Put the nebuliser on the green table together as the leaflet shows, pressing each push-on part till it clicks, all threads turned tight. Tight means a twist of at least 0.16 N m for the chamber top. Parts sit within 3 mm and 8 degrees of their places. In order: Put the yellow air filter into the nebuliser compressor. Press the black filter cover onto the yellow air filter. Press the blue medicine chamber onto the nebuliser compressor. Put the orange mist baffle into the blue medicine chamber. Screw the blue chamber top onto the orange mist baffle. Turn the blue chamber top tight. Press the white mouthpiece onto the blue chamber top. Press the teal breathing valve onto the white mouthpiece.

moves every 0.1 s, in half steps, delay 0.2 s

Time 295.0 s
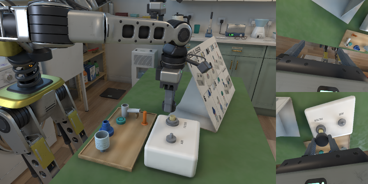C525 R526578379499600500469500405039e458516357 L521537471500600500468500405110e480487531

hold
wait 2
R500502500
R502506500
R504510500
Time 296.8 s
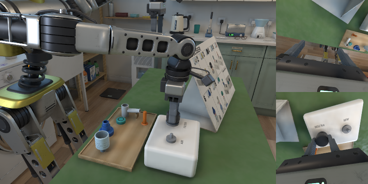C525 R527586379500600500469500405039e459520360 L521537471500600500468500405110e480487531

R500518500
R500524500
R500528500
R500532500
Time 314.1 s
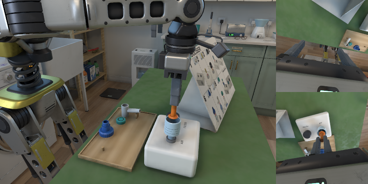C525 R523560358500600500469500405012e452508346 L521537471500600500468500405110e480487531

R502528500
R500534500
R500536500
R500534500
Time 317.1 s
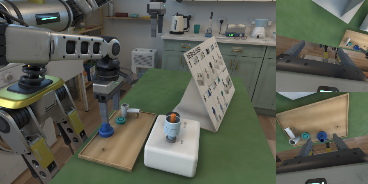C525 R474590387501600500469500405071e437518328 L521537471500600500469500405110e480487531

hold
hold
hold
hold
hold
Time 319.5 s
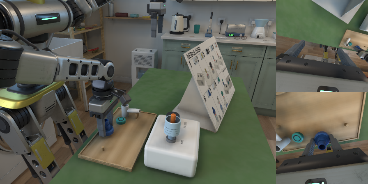C525 R474599388500600500469500405049e438523329 L521537471500600500468500405110e480487531

R556424465500496500500
R570434458
R576442454498496500500
R577446452498496500500
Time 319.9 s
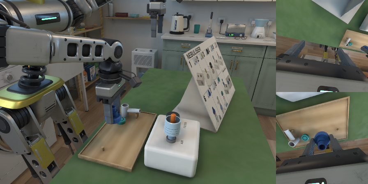C525 R484585381500600501471501404049e437515328 L521537471500600500468500405110e480487531

R579446450500496500500
R579446450500496500500
R577446452500496500500
R577448452498496500500
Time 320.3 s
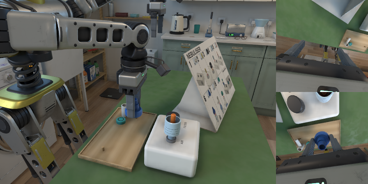C525 R503572370500600501474500403049e441512332 L521537471500600500468500405110e480487531

R579450452498496498500
R576458454
R558486463498498498500
R539514474
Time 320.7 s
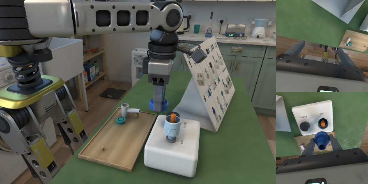C525 R519562360500600500476500403049e449509341 L521537471500600500469500405110e480487531

R519520485
hold
hold
hold
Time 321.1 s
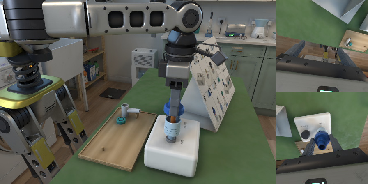C525 R523565358500600500477500403049e452510346 L521537471500600500468500405110e480487531

hold
R500510502
R500518502
R500528502
R500532500
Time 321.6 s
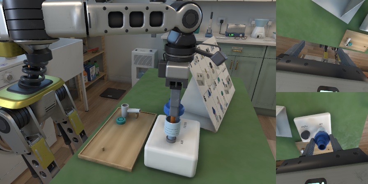C525 R523567358500600499477500403049e452511345 L521537471500600500468500405110e480487531

R500532500
R500524500
R500514500
hold
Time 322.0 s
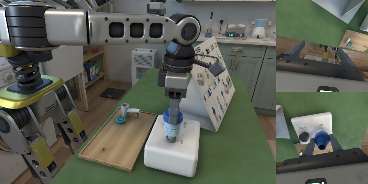C525 R523573358500600499477499403049e452514345 L521537471500600500468500405110e480487531

hold
R500504502502526500500
R500504502502554500500
R500506502500580500500e504492504
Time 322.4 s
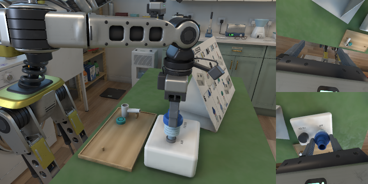C525 R523573358500600499475500403049e452514345 L521537471500600500468500405110e480487531

R500506502500596500500
R500506502502606500500
R500506502502608500500
R500506502502608500500
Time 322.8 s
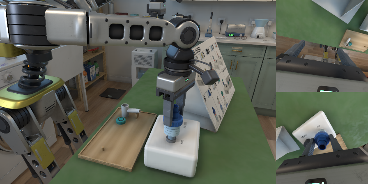C525 R523573358500600499418500443049e452513346 L521537471500600500469500405110e480487531

R500506502500606500500
R500506502500606500500
R500506502502608500500
R502506502502608500500
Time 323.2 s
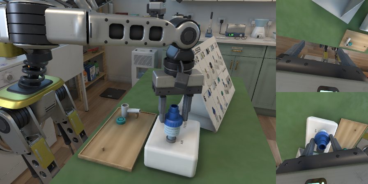C525 R523573358500600499401500517049e452513346 L521537471500600500469500405110e480487530

R502506502500608500500
R502506502500608500500
R502506502500608500500
R502506502500606500500
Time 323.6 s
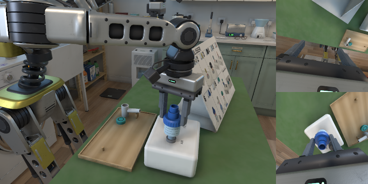C525 R523573358500600500434500575049e452512346 L521537471500600500468500405110e480487530

R502506502500606500500
R502506502500608500500
R502506502500608500500e500492502
R502506500500608500500
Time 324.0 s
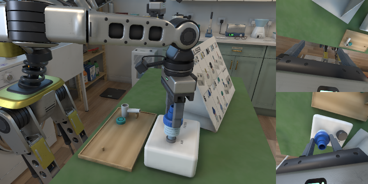C525 R522573358500600500516500599049e452512346 L521537471500600500468500405110e480487530

R502506500500608500500
R502506500500608500500
R502506500500608500500
R502506500500608500500
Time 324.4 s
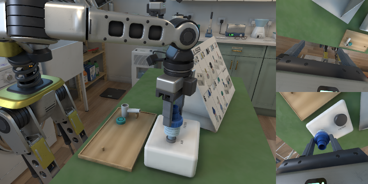C525 R523573358500600500575500567049e452510346 L521537471500600500468500405110e480487531

R502506500500606500500
R502506500500606500500
R502506500500608500500
R502506500500608500500
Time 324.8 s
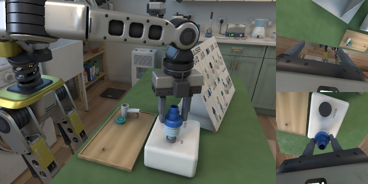C525 R523573358500600500599500486049e452509346 L521537471500600500468500405110e480487531

R500506500500606500500
R500506500500590500500
R500506500500570500513e502492504
R500506500500540500500
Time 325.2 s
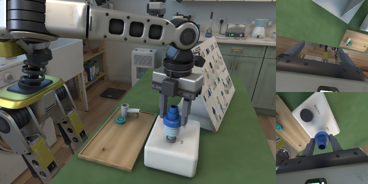C525 R523573358501600500569499428049e452509347 L521537471500600500468500405110e480487531

R500504500500516500500
hold
R500498500500496500500
R500500500500472500500
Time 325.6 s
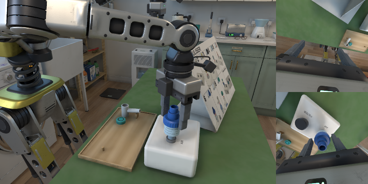C525 R523574358500600500549500413062e452508347 L521537471500600500469500405110e480487531

R500500500500446500500
R500500500500420500500
R500500500500402500500
R500500498500394500500
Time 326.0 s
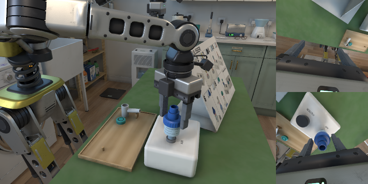C525 R523574358500600500571500429062e452508347 L521537471500600500468500405110e480487531

R500500500500392500500
R500500500500390500500
R500500500500390500500
R500500500500390500500
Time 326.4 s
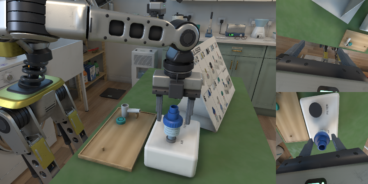C525 R523574358500600500600500510062e452510346 L521537471500600500468500405110e480487531

R500500500500392500500
R500500500500392500500
R500500500500390500500
R500500500500390500500
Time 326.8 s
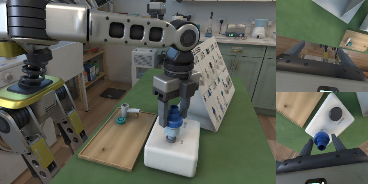C525 R523574358500600500563500578062e452511346 L521537471500600500468500405110e480487531

R500502500500392500500
R500502500500392500500
R500500500500390500500
R500500500500390500500
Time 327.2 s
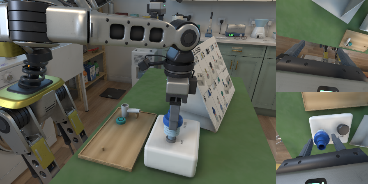C525 R523574358500600500497500600062e452513346 L521537471500600500468500405110e480487531

R500500500500392500500
R500500500500392500500
R500500500500390500500e500498500
R500500500500390500500
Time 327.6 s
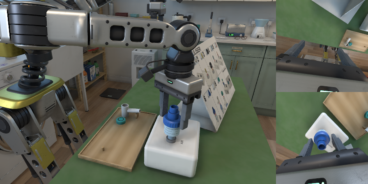C525 R523574358500600500426500568062e452513346 L521537471500600500468500405110e480487531

R502500502500392500500
R500500500500392500500
R500500500500390500500
R500500500500390500500
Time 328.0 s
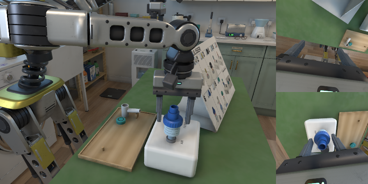C525 R523574358500600499401500484062e452514346 L521537471500600500469500405110e480487530

R500500500500394500500
R500500500500410502500
R500500500500430502500
R500500500500460500500
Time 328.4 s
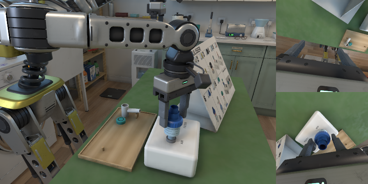C525 R523574358500600500439500421062e452514345 L521537471500600500468500405110e480487530

hold
R500500500500498500500
R500500500500500500477
hold
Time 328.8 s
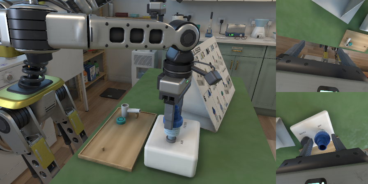C525 R523574358500600500454500411062e452515345 L521537471500600500468500405110e480487530

hold
hold
hold
hold
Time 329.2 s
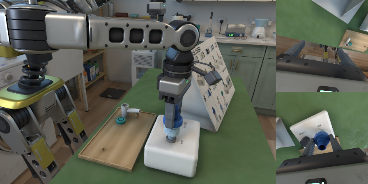C525 R523574358500600499454500411049e452515345 L521537471500600500468500405110e480487530

R502500502500524500500
R502500502500552500500
R502500502500578500500
R502500502500594500500
R502500502500600498500e500492500
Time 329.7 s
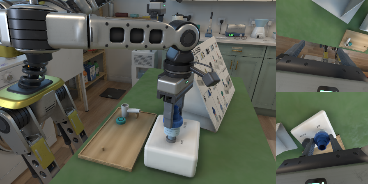C525 R523574358500600499427499431049e452514346 L521537471500600500468500405110e480487530

R502500502500602498500
R502500502500602500500
R502500502500602500500
R502500502500602498500
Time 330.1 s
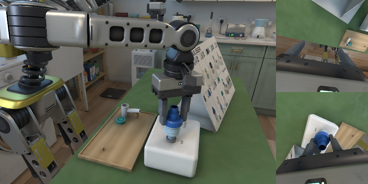C525 R523574358500600500401500489049e452513346 L521537471500600500468500405110e480487530

R502500502500602498500
R502500502500602498500
R502500502500604500500
R502500502500604500500
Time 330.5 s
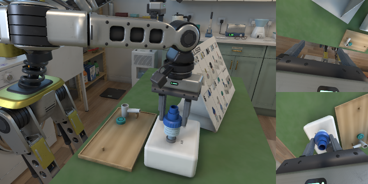C525 R523574358499600500425500566049e452513346 L521537471500600500468500405110e480487531

R502500502500602498500
R502500502500602498500e500488500
R502500502500602500500
R502500502500598500500
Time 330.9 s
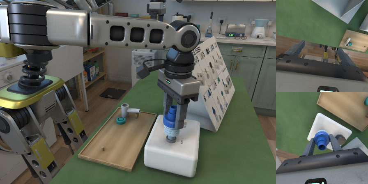C525 R523574358500600500490500599049e452512346 L521537471500600500468500405110e480487531

R502500502500592500500
R502500502500582500500
R502500502498572500500
R502500502500562500500
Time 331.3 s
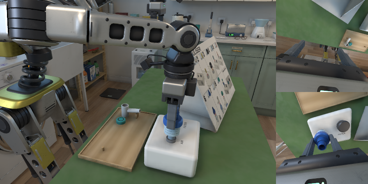C525 R523574358500600501554500584049e452511346 L521537471500600500468500405110e480487531

R502500502500552500500
R502500502500544500500
R502500502500538500500
R502500502500534500500
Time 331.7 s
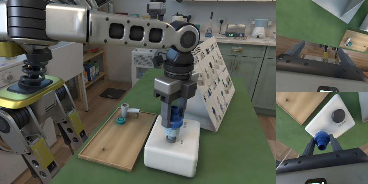C525 R523574358500600500582500557049e452511346 L521537471500600500468500405110e480487531

R502500502500530500500
R502500502500526500500
R502500502500524500500
R502500502500524500500
